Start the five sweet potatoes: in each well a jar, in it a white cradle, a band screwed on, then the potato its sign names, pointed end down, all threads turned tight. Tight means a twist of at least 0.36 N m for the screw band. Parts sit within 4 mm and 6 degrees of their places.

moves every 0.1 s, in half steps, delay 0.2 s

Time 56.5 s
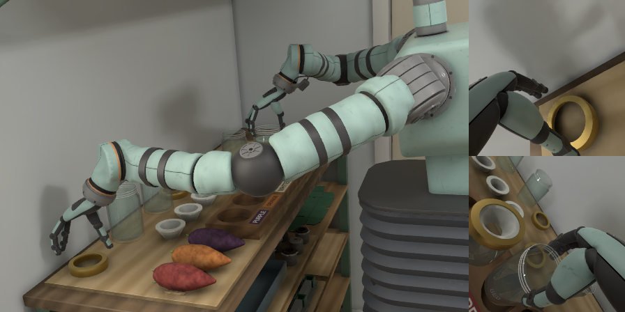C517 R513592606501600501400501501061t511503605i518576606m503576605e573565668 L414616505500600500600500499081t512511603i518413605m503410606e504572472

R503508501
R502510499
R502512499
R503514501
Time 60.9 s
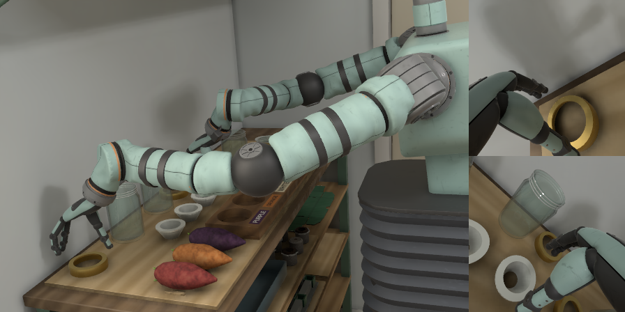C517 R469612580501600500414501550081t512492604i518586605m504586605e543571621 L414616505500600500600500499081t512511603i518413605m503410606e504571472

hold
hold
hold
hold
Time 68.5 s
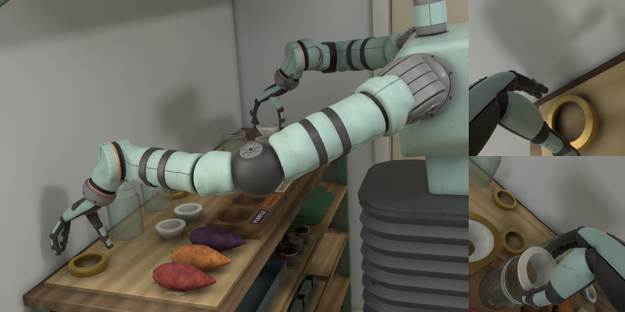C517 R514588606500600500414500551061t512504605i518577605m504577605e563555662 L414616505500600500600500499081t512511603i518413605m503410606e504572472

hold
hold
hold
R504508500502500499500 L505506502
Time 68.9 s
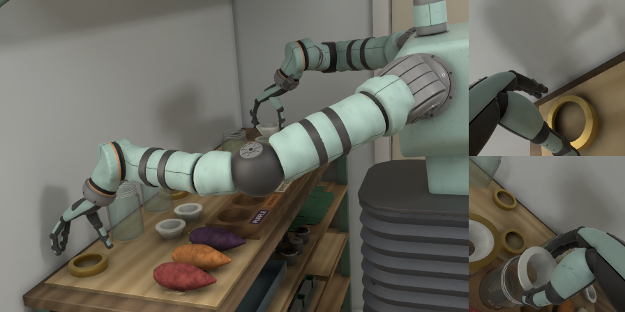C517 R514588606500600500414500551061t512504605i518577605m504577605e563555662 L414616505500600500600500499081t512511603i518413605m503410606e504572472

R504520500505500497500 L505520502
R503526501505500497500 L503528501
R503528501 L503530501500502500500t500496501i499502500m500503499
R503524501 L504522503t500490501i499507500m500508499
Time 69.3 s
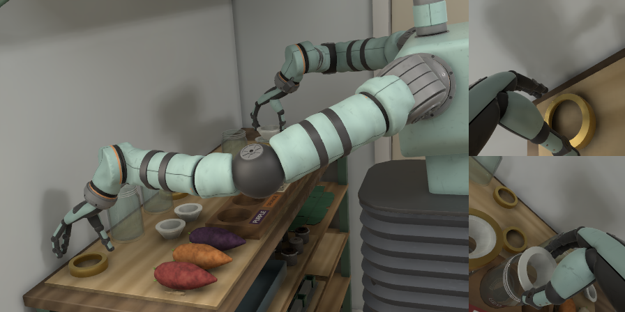C517 R514591606502600502414500551061t512504605i518577605m504577605e563557661 L414620505500600500600500499081t512511603i518413605m503410606e505573473

R503516501t501513500i499490501m500496500 L504510503t500491502i500506501m500502500
Rt500504500i500497500m500499500 L504502500i500501500
R504498500t500499500i500501500m500501500 Lt501488503i500505501m500501501
R502498499t500499500i500502500m500502500 Lt501482502i499512502m500506500
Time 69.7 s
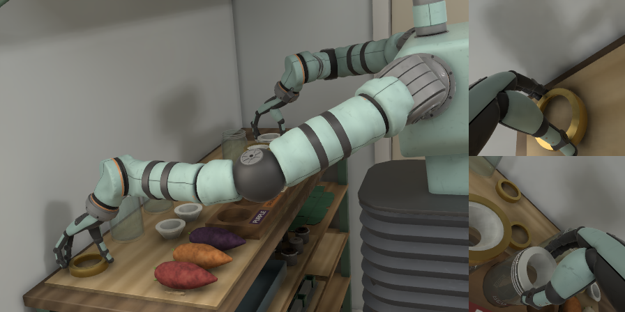C517 R514596606502600503414500551061t512503605i518577605m504577605e563560661 L414624506500600500600500498076t512505604i518418606m503415605e505575474

R502494499t500498500i500502500m500502500 Lt500485502i499514503
R503482501t500498500i500502500m500503500 Lt500484501i499516502m500506500
R503472501498500501500t500497500i500502500m500503500e499492503 L503494501
R504472503491498505500t500492500i500507500m500508500 L503482501t501483501
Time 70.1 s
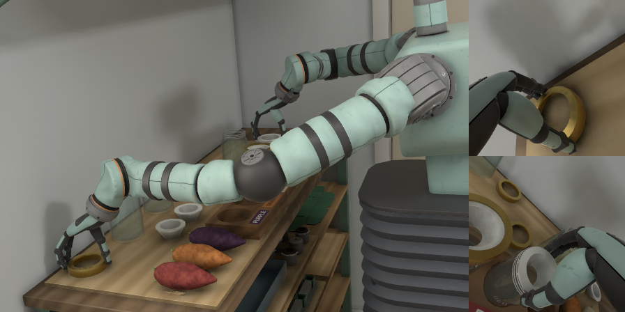C517 R514595606502600503414500551066t512501604i518579605m504579605e563559661 L414624506500600500600500498072t512502606i518417606m503417605e505575474

R504478507484494509500t501489499i500509499m500509500 L503460501m501503500
R507484517475492513500 L504430503
R510492527470490516500 L506408503500502500500
R511500533470490516500 L514396509
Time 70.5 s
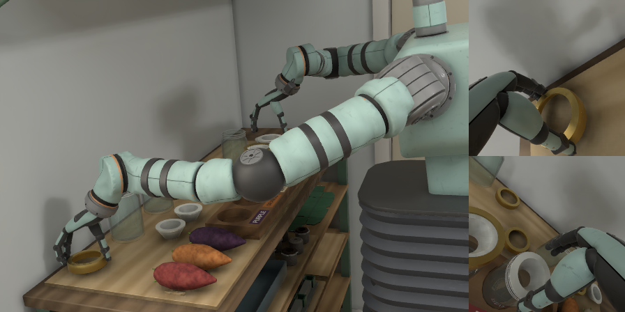C517 R514590607498600494413501549081t513492604i518588605m504588606e569564665 L414619505500600500600500498072t512503605i517419606m503418606e505572472

R511508533470490516500 L521396518500502500500
R509512529468490517500 L534410534500504500500
R507516526467490515500e590564506 L549426549500504500500
R506518524466490514500e585560497 L563448562
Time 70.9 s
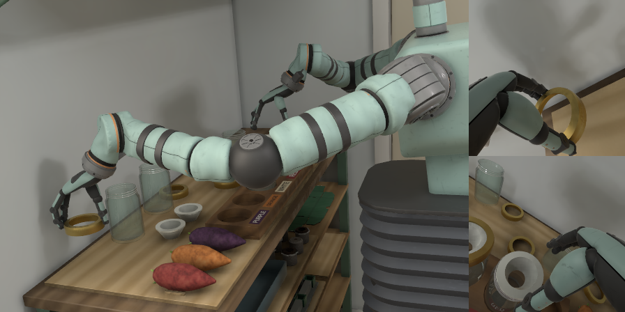C517 R515591613487595471409501541081t513490603i518589604m504590605e589577671 L417598509500600500600500497072t512502605i518419606m504418606e504565469

R505522522466490514500 L572468570499504498500
R505526518468492513500 L577482575
R505526513468492513500 L578492576502504499500
R504528507465490512500 L578496576
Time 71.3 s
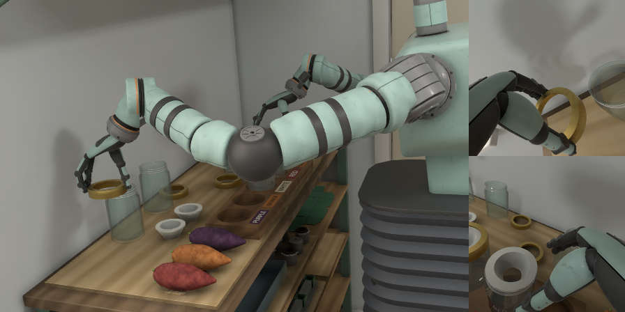C517 R516596617482583447406501534081t513490603i518589604m504590605e606589670 L431588522499600499600501494072t512502605i518419606m504418606e504564468

R502528504465490512500 L578496576501504497500
R501528502467490511500 L577496579
R501530497466490509500 L577496579499504498500
R500528496468490508500 L578494576
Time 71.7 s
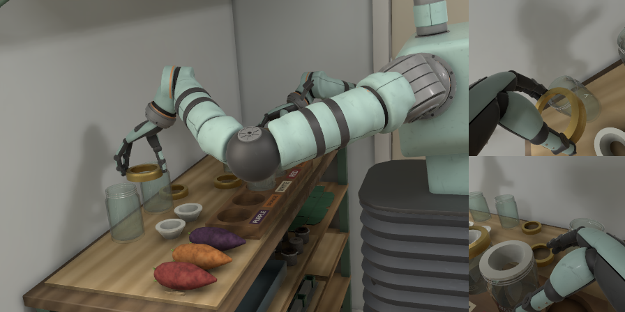C517 R516602619480565426404500527081t513489603i518589604m504590605e616598665 L447587539499600500600501491072t512502605i518419606m504418606e502565473

R500524496470492507500 L577494575502504499500
R499520489478494505500 L577494575
R499516482486496503500 L577494575502504499500t502483501m500503500
R497514470 L577494575
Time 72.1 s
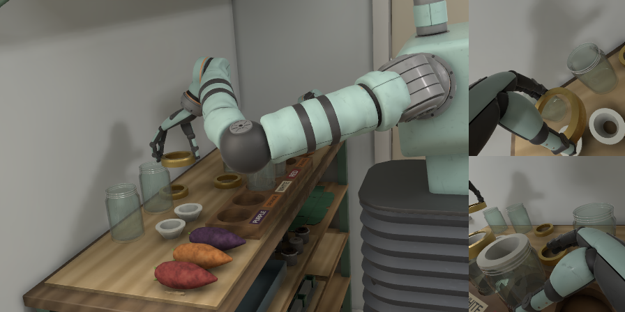C517 R516607618482544412402500520081t513489603i518589604m504590605e619604659 L464587556499600500599501489072t512502605i518419606m504418606e499563483

R493516458t500507501i500497501m500497500e487524473 L577492575499504498500
R493514458t500509501i500495501m500495500 L577492575
R495512466t500508501 L576494573502504499500
R498506480t500506500i500495500m500495500 L577494575
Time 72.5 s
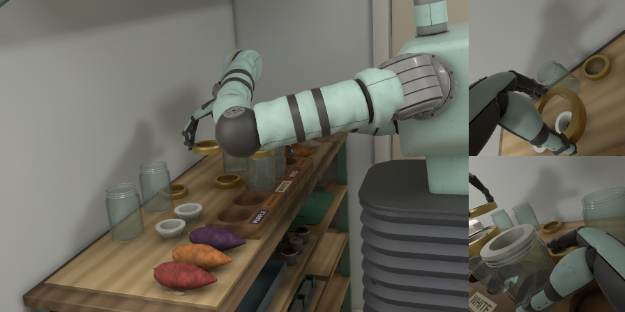C517 R515611611483540410402500519081t513493604i518588605m504588605e617609654 L480586573500600499599500486072t513503605i518419606m503418606e498558499

Rt500501500i500495500m500495500 L577492575502504499500e512478585
Ri499500500m500495500 L576492573e517480586
R501496497t499506501i500497501m500499500 L576496573500504500500e523482585
Rt500515501i500492501m500498500 L574502569
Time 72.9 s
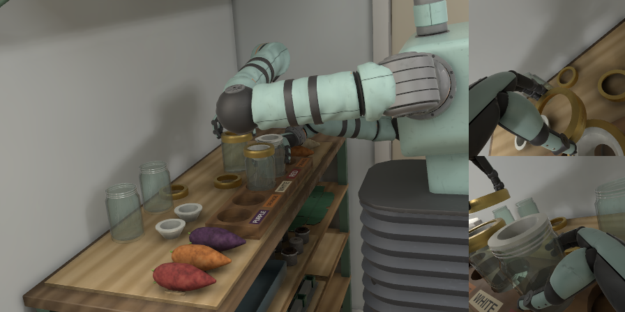C517 R514613607483541410402500519073t513497604i518583605m504583605e616610653 L497585590500600500599500484072t513503605i518419606m503418606e500553517

Rt500523500i500487501m500496500 L567506561502504499500e531474570
Rt501523500i499486502m500494501 L548514542e523486547
Rm500493500 L528518523e515508528
Ri499485501m500492500 L512512509
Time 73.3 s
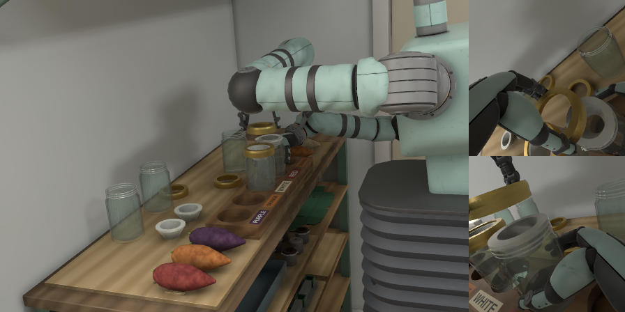C517 R514613607483541410402500519071t513500604i518583605m504583605e616610652 L512587605500600499598500482072t513503605i518419606m503418606e506547532

Ri500484501
hold
hold
L503496496
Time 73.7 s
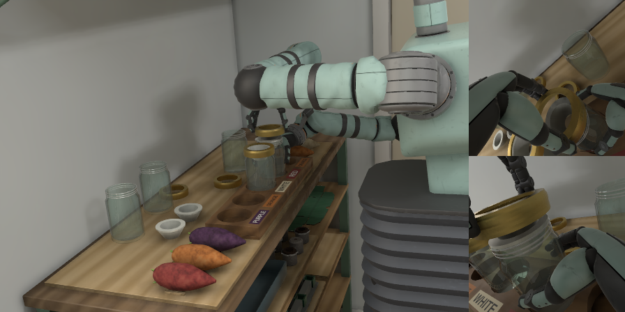C517 R514613607483541410402500519070t513500605i518582605m504583605e616610653 L514590607500600500598500482072t513503605i518419606m503418606e507549534

hold
R502496495
hold
hold
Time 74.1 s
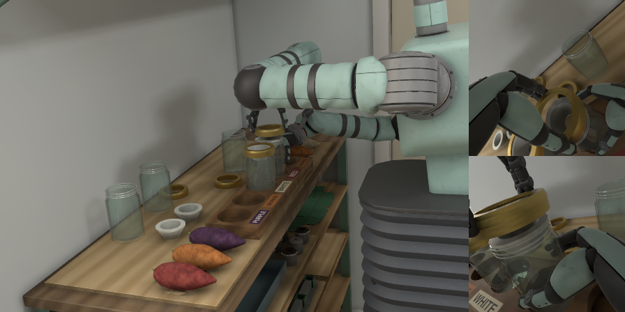C517 R514613607483541410402500519070t513500605i518582605m504583605e616610653 L514589607500600500598500481072t513503605i518419606m503418606e507549534

hold
hold
Lt500484501
hold
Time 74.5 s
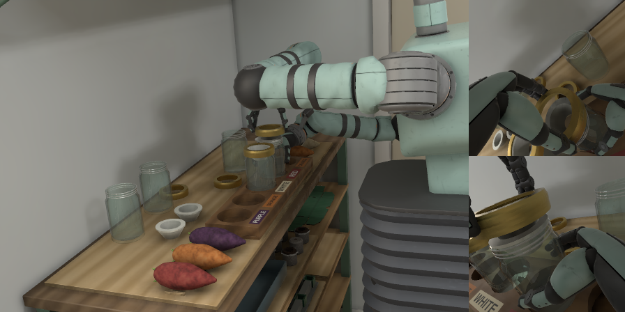C517 R514613607483541410402500519070t513500605i518582605m504583605e616610653 L514589607500600500598500481072t513503605i518419606m503418606e507549534

R500498496
hold
hold
hold
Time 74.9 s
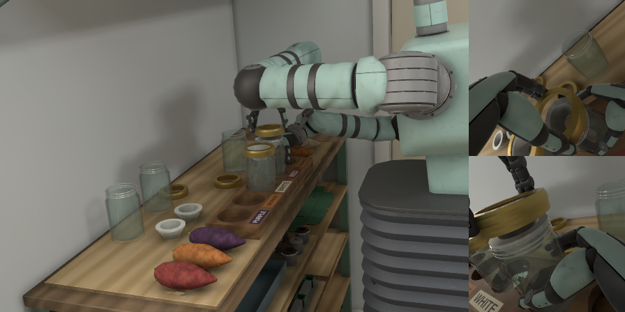C517 R514613607483541410402500519070t513499605i518582605m504582605e616610652 L514589607500600500598500481072t512503605i518419606m503418606e507549534

hold
hold
hold
hold
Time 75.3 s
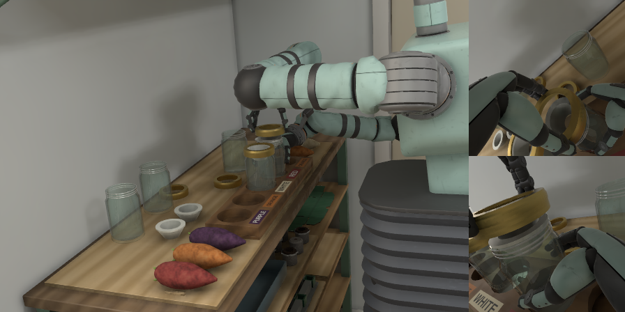C517 R514613607483541410402500519070t513499605i518582605m504582605e616610652 L514589607500600500598500481072t512503605i518419606m503418606e507549534

hold
hold
hold
hold
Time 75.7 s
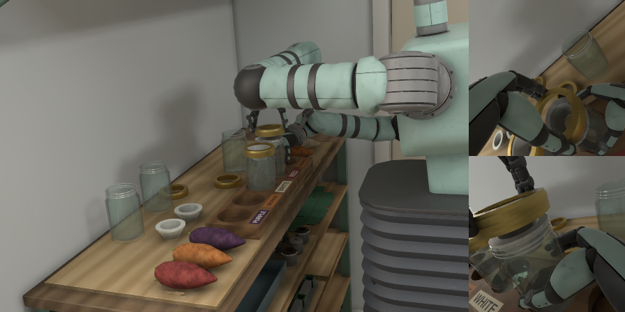C517 R514613607483541410402500519070t513499605i518582605m504582605e616610653 L514589607500600500598500481072t512503605i518419606m503418606e507549534

hold
hold
hold
hold
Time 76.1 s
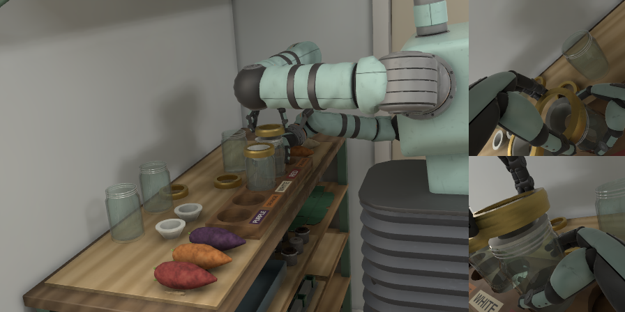C517 R514613607483541410402500519070t513499605i518582605m504582605e616610653 L514589607500600500598500481072t512503605i518419606m503418606e507549534

hold
hold
hold
hold
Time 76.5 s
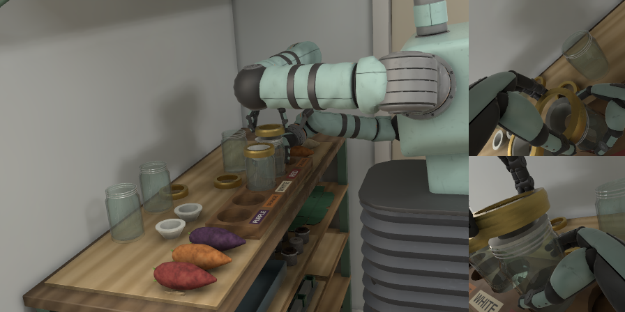C517 R514613607483541410402500519070t513499605i518582605m504582605e616610653 L514589607500600500598500481072t512503605i518419606m503418606e507549534

hold
Lt502484502i500515501m500503501
hold
hold
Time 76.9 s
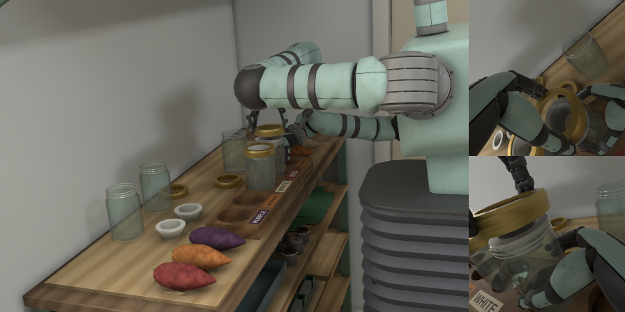C517 R514613607483541410402500519070t513499605i518582605m504582605e616610653 L514589607500600500598500481072t512503605i518419606m503418606e507549534

hold
hold
hold
hold
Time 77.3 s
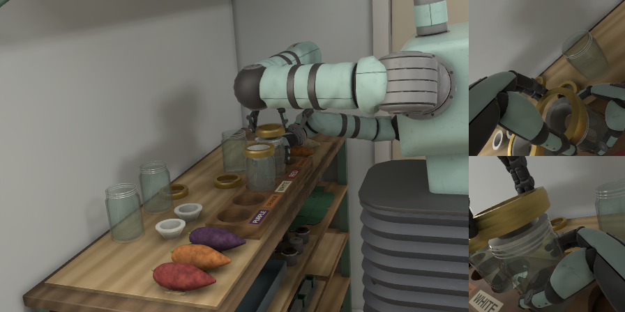C517 R514613607483541410402500519070t513499605i518582605m504582605e616610653 L514589607500600500598500481072t513504605i518420606m503419606e507549534

hold
hold
Ri499486501
L500496496i499513501
